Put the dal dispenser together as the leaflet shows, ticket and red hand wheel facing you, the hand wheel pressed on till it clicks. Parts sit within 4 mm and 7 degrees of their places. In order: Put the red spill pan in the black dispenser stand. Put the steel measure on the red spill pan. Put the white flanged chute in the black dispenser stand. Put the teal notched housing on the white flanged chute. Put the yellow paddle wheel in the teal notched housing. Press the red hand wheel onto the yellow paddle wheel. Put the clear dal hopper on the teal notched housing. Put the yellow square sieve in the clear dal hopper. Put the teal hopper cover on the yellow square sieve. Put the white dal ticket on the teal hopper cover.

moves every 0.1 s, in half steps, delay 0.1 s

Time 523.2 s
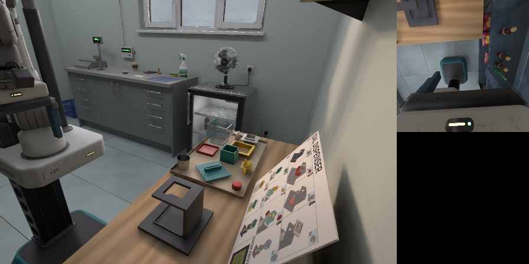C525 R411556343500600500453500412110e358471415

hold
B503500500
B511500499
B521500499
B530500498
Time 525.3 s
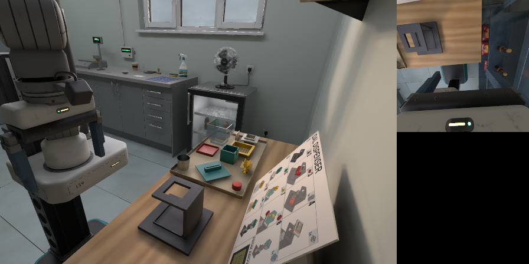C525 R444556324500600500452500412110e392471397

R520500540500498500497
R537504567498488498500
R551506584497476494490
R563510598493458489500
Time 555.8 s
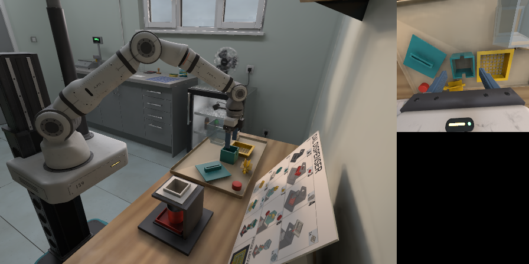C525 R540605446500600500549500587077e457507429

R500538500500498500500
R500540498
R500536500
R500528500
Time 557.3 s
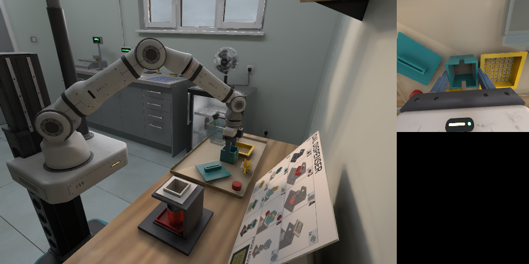C525 R541616446500600500548500588065e461512430

hold
hold
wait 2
R500480500
R498460498500502500500
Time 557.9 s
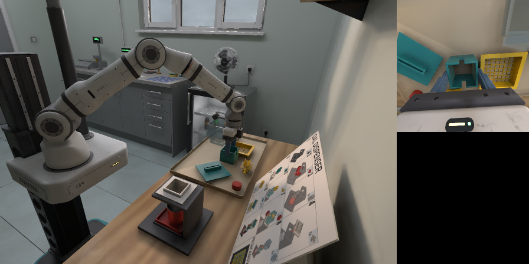C525 R540615446500600500548500588065e460512430

R491436487500506500500
R485422474500514500500
R471418452500536500500
R459424435500558500500
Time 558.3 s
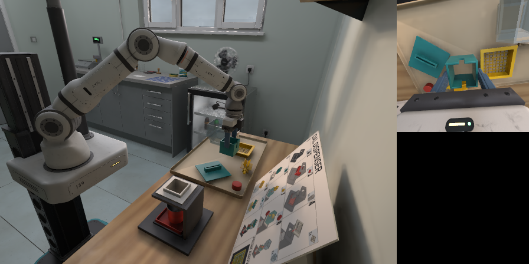C525 R538601442501600500556500583065e456505428

R456436427500570500500
R458450427500574502500
R459462431500574502500
R459466433500574500500
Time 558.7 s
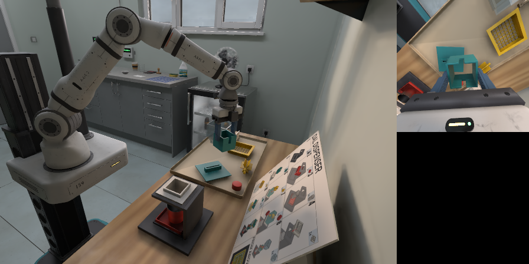C525 R529588426500600500590500543065e445493420

R459470433500574500500
R459474433500576502500
R461476433500576502500
R461478433500574500500
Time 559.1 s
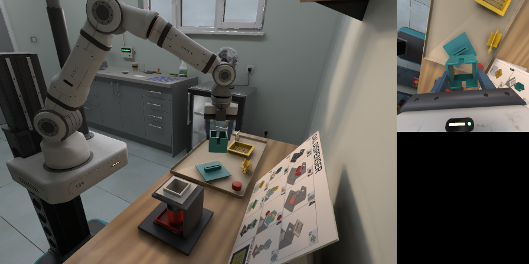C525 R520582412500600500599500487065e436486414

R461480435500574500500
R461482435500574500500
R461484435500574502500
R461486435500574502500
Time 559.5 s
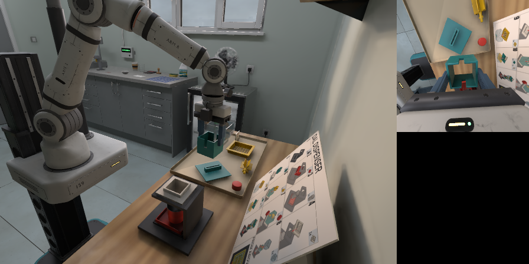C525 R512578397500600500577500436065e428481408

R461488433500574500500
R461488433500574500500
R459490433500574500500
R459492433498574500500
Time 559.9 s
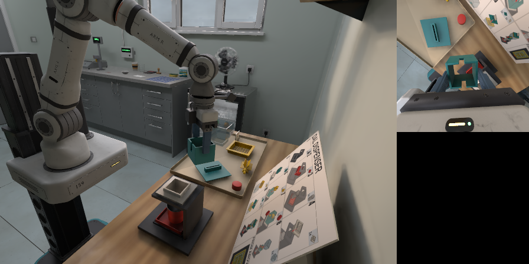C525 R503576383500600500531500405065e421478404

R457494431498574502500
R457496431500574502500
R459504433500568500500
R463510437500558500500
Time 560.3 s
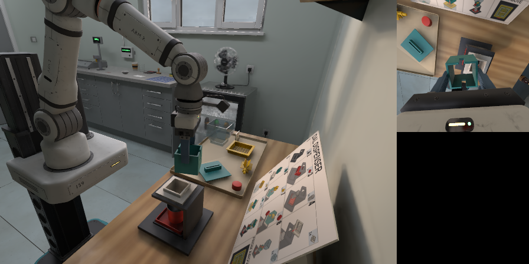C525 R494575368499600500476500403065e416477400

R471516450500538500500
R480520466498520500500
R490514485
hold
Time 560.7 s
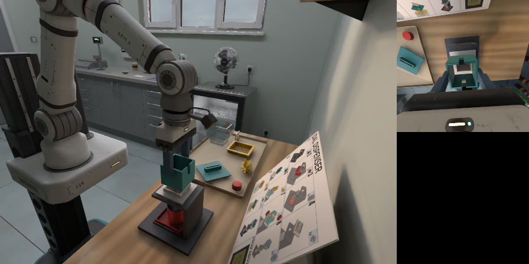C525 R488579358500600499452499412065e414477396

hold
hold
R500506500502500502500
R498514500
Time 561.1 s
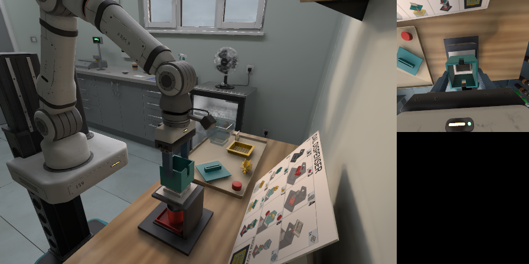C525 R488579359499600499452499412065e414477396

R500516500
R500512502
R498512502
R498512500
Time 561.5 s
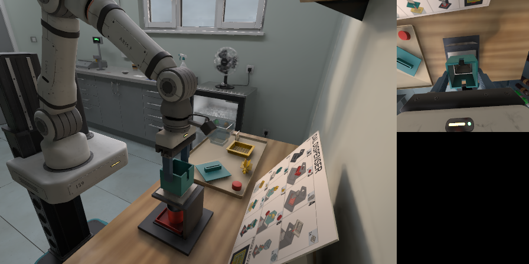C525 R488582359499600500452499412065e416477395

R500512498
R500510500
R500506500
hold
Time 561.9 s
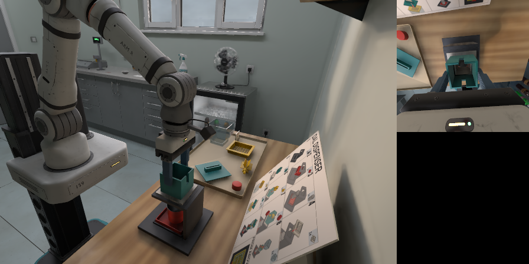C525 R488585359499600500452499412065e417478395

hold
R500502500500500500510
hold
hold
hold
